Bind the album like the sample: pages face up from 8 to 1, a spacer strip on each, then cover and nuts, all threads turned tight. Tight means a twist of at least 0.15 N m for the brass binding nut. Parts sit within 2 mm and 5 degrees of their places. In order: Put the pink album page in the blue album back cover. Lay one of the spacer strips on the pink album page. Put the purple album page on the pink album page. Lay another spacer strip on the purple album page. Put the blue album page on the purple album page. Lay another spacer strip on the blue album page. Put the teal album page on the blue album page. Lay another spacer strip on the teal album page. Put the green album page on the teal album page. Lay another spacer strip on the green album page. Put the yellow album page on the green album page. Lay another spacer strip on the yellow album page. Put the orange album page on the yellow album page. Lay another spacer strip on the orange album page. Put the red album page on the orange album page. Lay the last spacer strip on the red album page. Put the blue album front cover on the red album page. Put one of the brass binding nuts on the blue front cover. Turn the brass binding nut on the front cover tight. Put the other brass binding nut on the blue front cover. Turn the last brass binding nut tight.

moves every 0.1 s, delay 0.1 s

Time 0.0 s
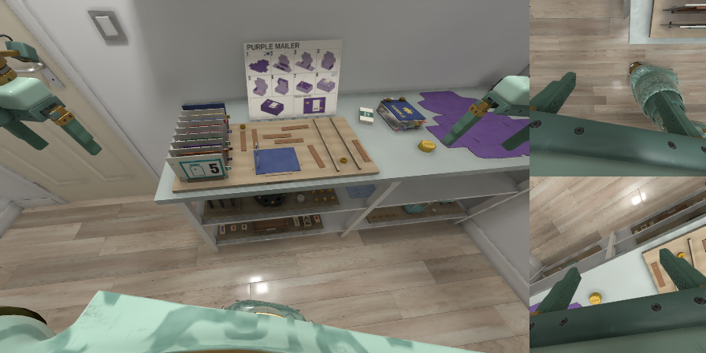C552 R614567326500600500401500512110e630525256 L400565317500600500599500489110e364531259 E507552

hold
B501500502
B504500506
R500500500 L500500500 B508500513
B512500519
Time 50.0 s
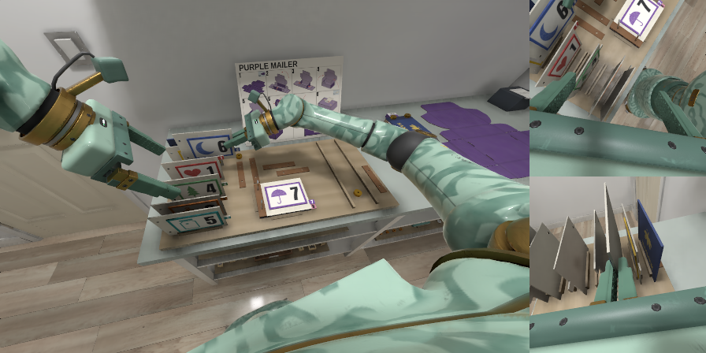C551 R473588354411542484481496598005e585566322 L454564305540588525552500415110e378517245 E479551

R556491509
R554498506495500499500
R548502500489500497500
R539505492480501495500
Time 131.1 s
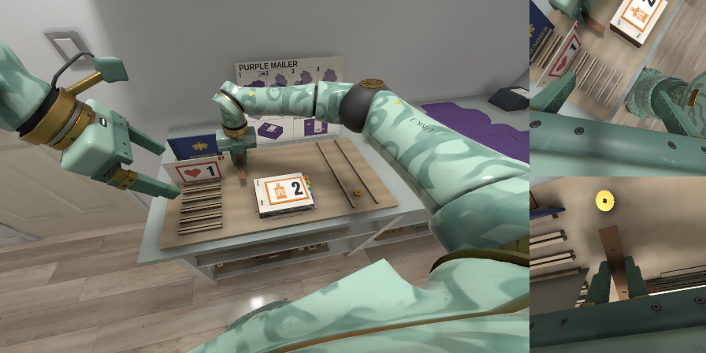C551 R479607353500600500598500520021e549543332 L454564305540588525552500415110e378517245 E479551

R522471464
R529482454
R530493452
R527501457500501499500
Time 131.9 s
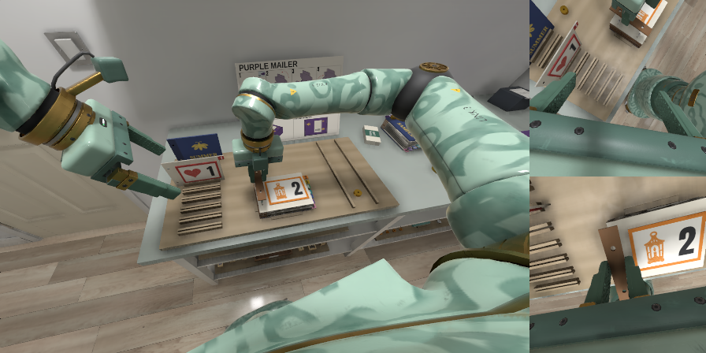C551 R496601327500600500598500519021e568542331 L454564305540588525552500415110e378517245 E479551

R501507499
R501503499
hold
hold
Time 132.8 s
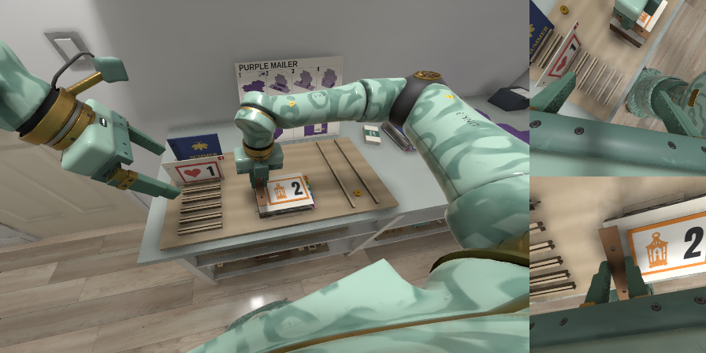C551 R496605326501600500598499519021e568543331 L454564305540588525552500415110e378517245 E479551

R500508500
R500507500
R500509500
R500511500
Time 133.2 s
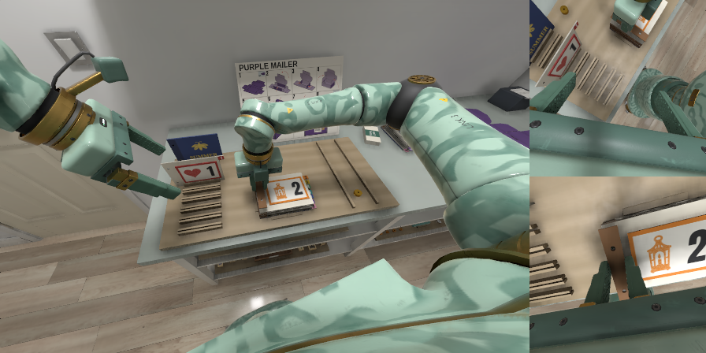C551 R496609327501600500598499519021e567545331 L454564305540588525552500415110e378517245 E479551

R500510499
R500508499
R500505500
hold
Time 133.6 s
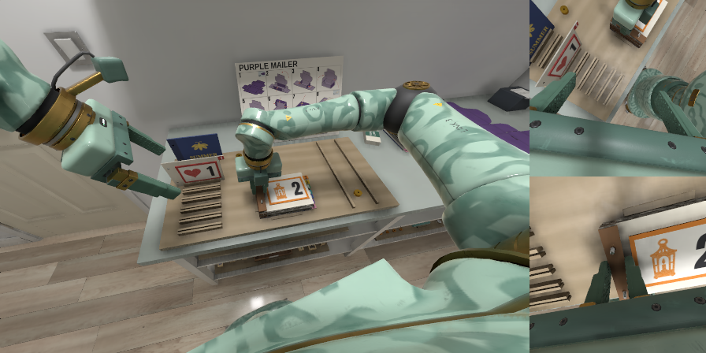C551 R496613327501600500598499519021e567547331 L454564305540588525552500415110e378517245 E479551

hold
hold
R500499499500500500510
R500499499500500500508
hold
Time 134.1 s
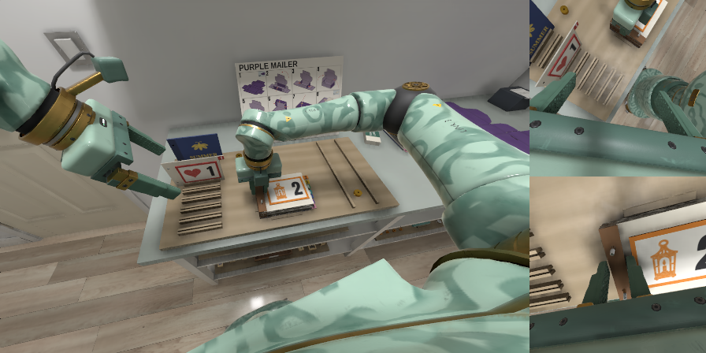C551 R496613327501600500598499519030e567547331 L454564305540588525552500415110e378517245 E479551

hold
R500496500
R500490500500499500500
R498484502501495503500
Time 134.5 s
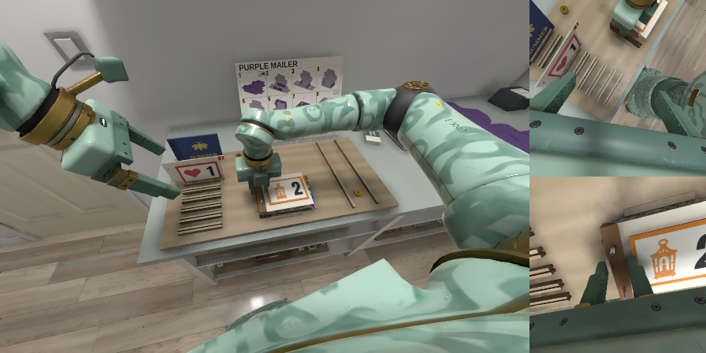C551 R496611327501600500598499520029e567546331 L454564305540588525552500415110e378517245 E479551

R495481505502490507500
R491483508503483513500
R486489511504476518500
R483494513506471522500
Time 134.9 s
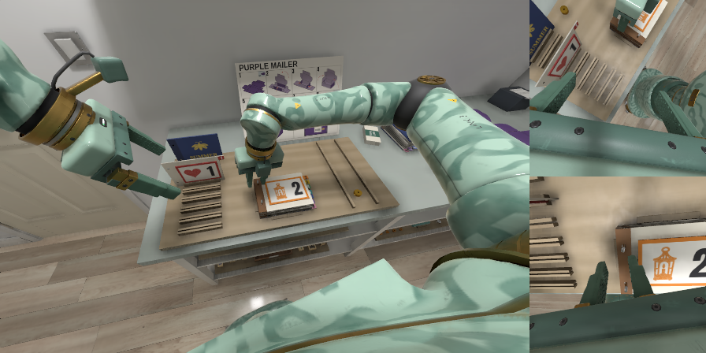C551 R492605330484599502590514542029e573546330 L454564305540588525552500415110e378517245 E479551

R482495513507470524500
R482495513509471526500
R483495514511473527500
R483496515513474527500
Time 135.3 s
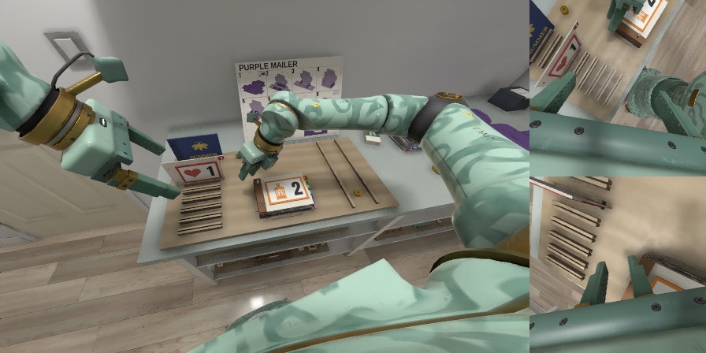C551 R484603335450587498555533576029e583553326 L454564305540588525552500415110e378517245 E479551

R483496515516475527500
R483496514518476527500
R485496514520477526500
R486497514521479524500
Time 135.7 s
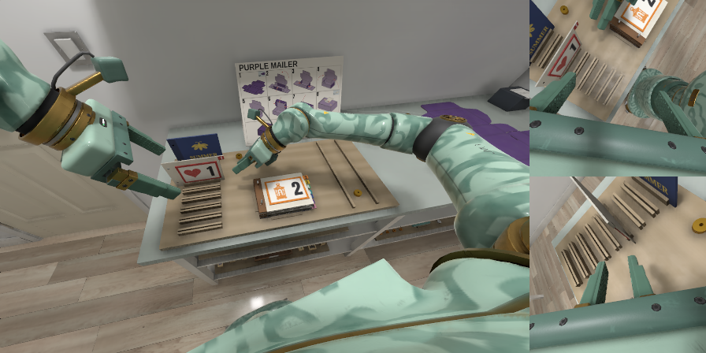C551 R476601340423564492511526596029e588562322 L454564305540588525552500415110e378517245 E479551

R486498513522480522500
R489499510519483518500
R493499506514488513500
R496499503508493508500
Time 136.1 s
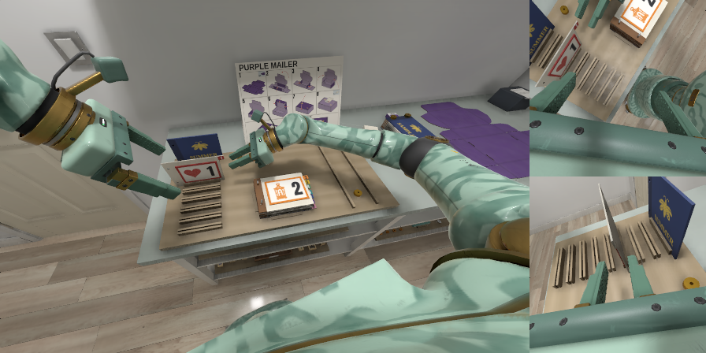C551 R472600345412544485483500599029e585571319 L454564305540588525552500415110e378517245 E479551

hold
hold
R500500500501500500500
hold
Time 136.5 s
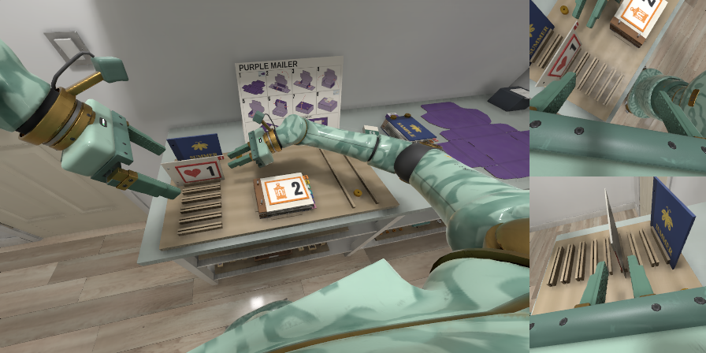C551 R471600345411542484481496598029e584572319 L454564305540588525552500415110e378517245 E479551

hold
R499502499500500500492
R496505498
R491508498
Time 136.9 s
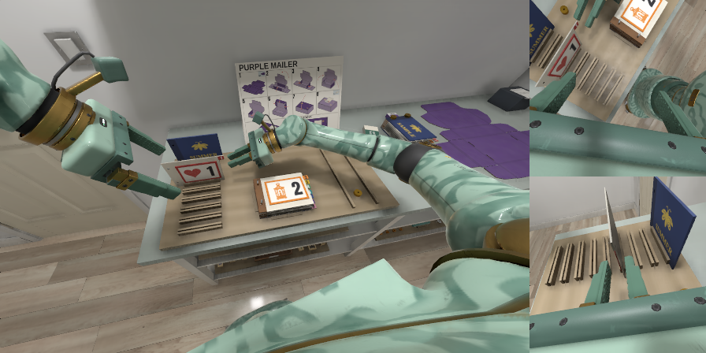C551 R470602345411542484480496598021e584573319 L454564305540588525552500415110e378517245 E479551

R486510497
R483511496
R482510496
R486507498
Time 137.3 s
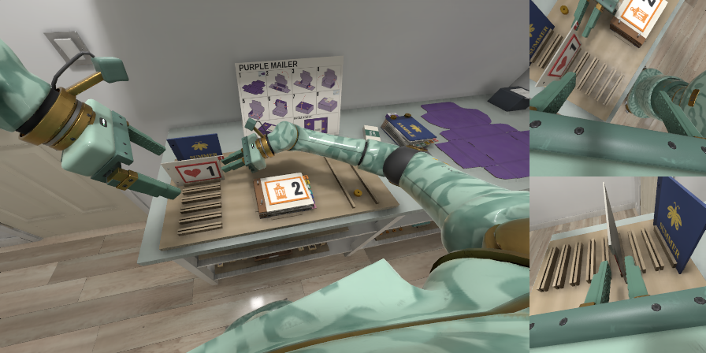C551 R464606343411542484480496598021e578576320 L454564305540588525552500415110e378517245 E479551

R491504498
R496501499
hold
hold
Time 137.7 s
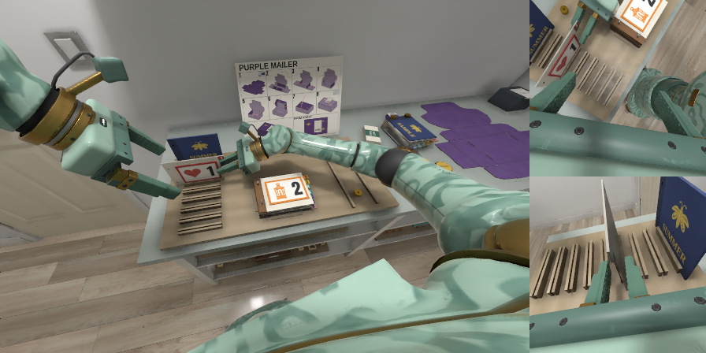C551 R461607343411542484480496598021e576577320 L454564305540588525552500415110e378517245 E479551

hold
R498500499
R496500499
R494499498
R493499498
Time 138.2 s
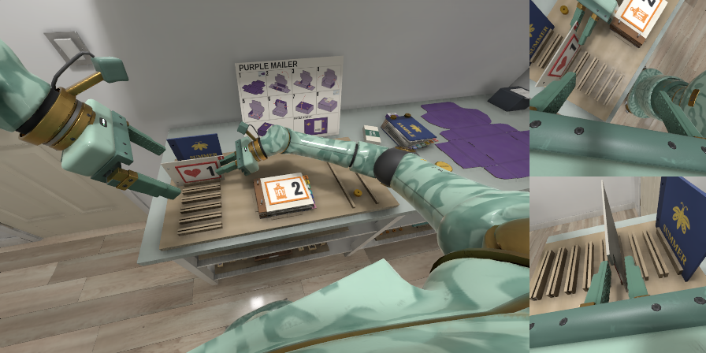C551 R460607343411542484480496598021e574577320 L454564305540588525552500415110e378517245 E479551

R493499498
R495500499
hold
hold
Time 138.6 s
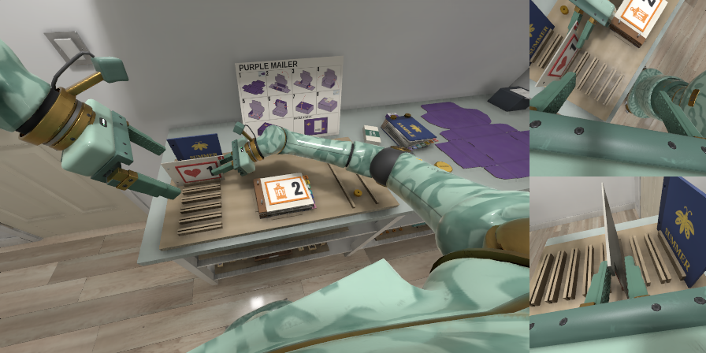C551 R458607342411542484480496598021e573577320 L454564305540588525552500415110e378517245 E479551

R500499499499500500500
hold
R500499500500500500479
hold
hold
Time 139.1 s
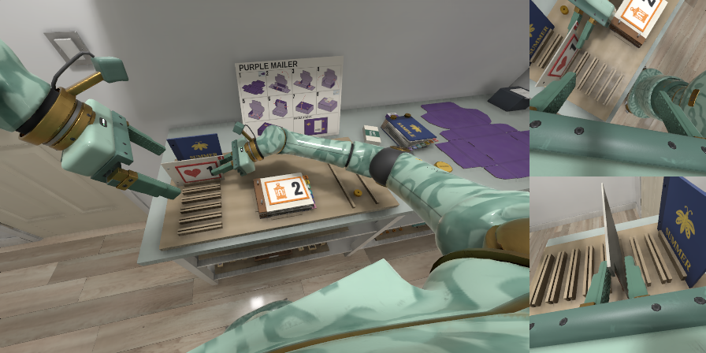C551 R458607342411542483480497598005e572577321 L454564305540588525552500415110e378517245 E479551

hold
R500499500
R502495500
R505488500
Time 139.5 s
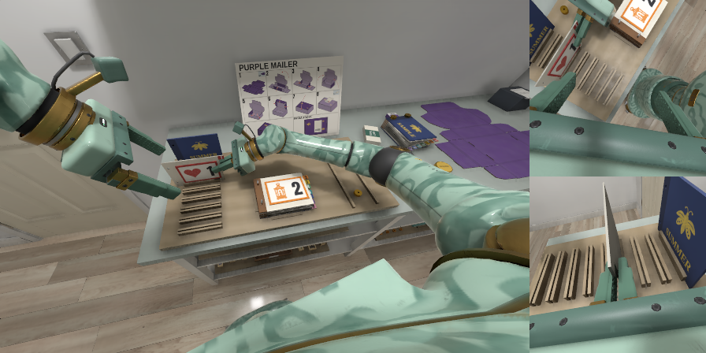C551 R458607342411542483479497598005e573576321 L454564305540588525552500415110e378517245 E479551

R512477502
R520468504
R530463506
R538463506
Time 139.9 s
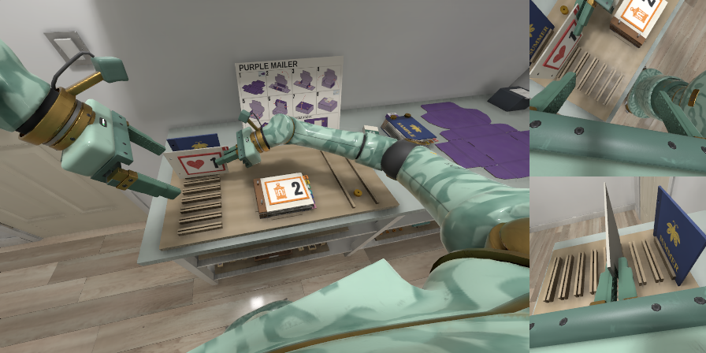C551 R466595344411543484481496598005e581570321 L454564305540588525552500415110e378517245 E479551

R546468508
R551477508
R554487509
R555495508498500499500
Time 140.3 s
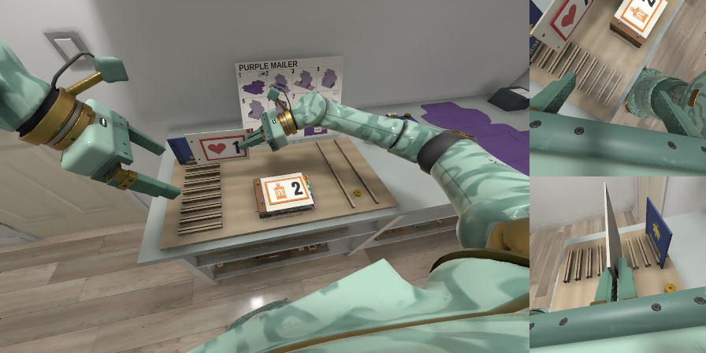C551 R486585348411542484481497598005e596564317 L454564305540588525552500415110e378517245 E479551

R551500505492500498500
R544504499485500496500
R533507492476501494500
R524509486468502493500
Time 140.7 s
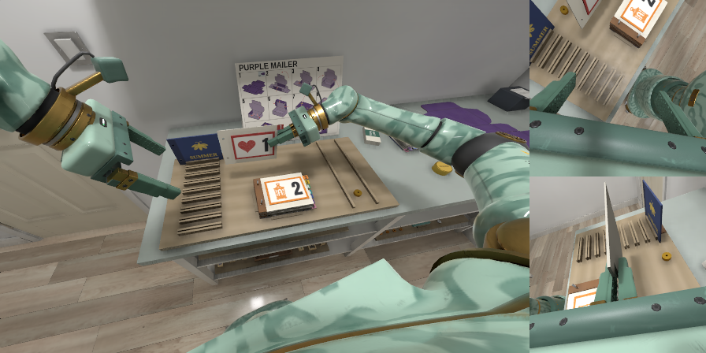C551 R504586348413544477483517597005e605560311 L454564305540588525552500415110e378517245 E479551

R520509482464502492500
R519509481463502491500
R519509482463501491500e501498500
R519509482462502491500
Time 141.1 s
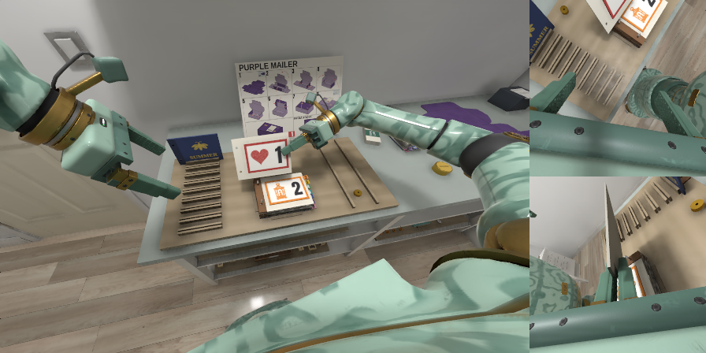C551 R512590341418538458491565576005e607559311 L454564305540588525552500415110e378517245 E479551

R519508483462502491500
R518507482463502491500
R518507483464502492500
R517508484466502492500
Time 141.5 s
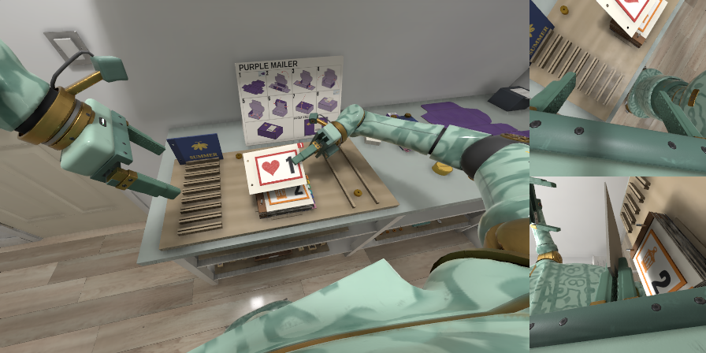C551 R520593334420523444505595532005e608561309 L454564305540588525552500415110e378517245 E479551

R514509488472501493500
R509510491480501495500
R505509494489501498500
R502507497496500499500
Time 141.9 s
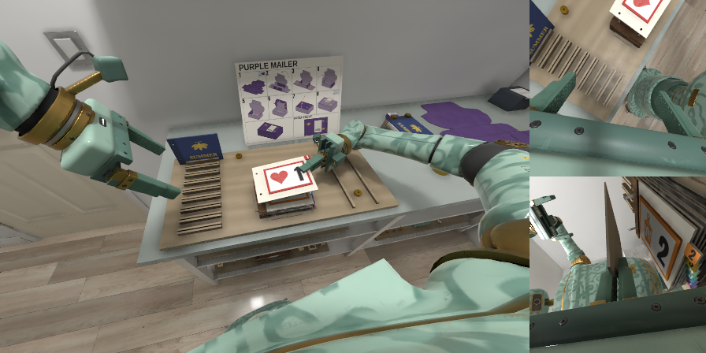C551 R525597330420511441513599501005e608563308 L454564305540588525552500415110e378517245 E479551

R500504499
hold
R500500500500500500500
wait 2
R500501500
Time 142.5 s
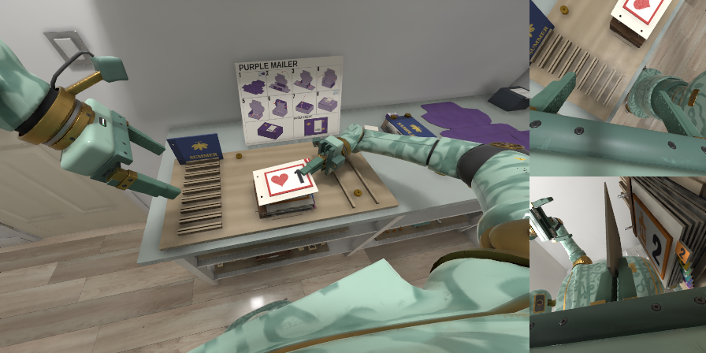C551 R525598330421511440514599501005e607564308 L454564305540588525552500415110e378517245 E479551

R500503500
R500506500500499501500
R500508500
R499508500
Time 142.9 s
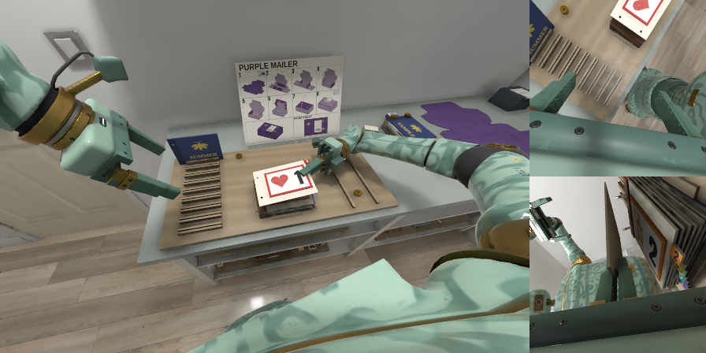C551 R525600331421511439513599501005e606565309 L454564305540588525552500415110e378517245 E479551

R500507499
R500508499
R500510499
R500509500
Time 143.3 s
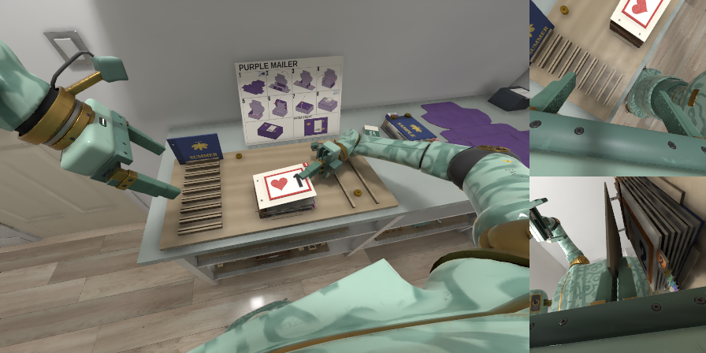C551 R524604331421511439513599501005e605567309 L454564305540588525552500415110e378517245 E479551

R500507500
R500504499
hold
hold
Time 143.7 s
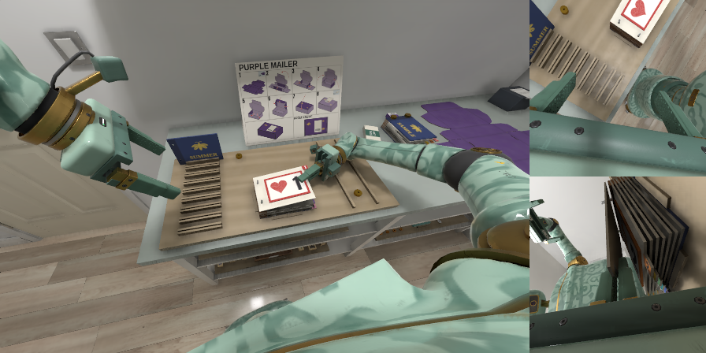C551 R524606331421511439513599501005e604568309 L454564305540588525552500415110e378517245 E479551

hold
R500499500500500500512
hold
hold
hold
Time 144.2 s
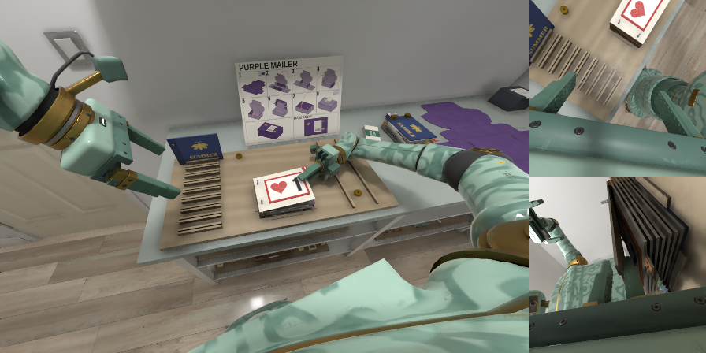C551 R524606331421511439513599501017e604568309 L454564305540588525552500415110e378517245 E479551

R502500500
R504500500
R509500501
R515500502
R521499504
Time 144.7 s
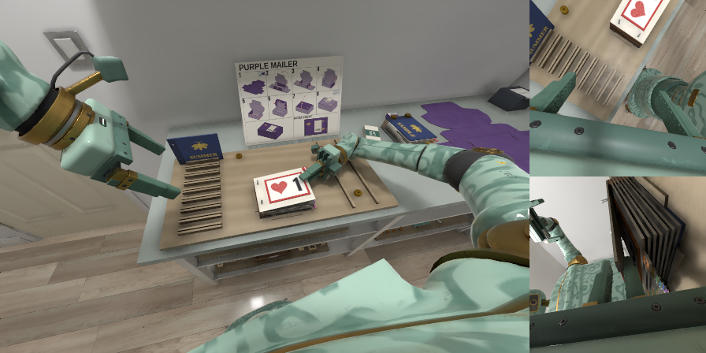C551 R527606331421511440513599501017e605567309 L454564305540588525552500415110e378517245 E479551

R526497505
R527492505501500500500
R526486506502500500500
R515483509506501503500
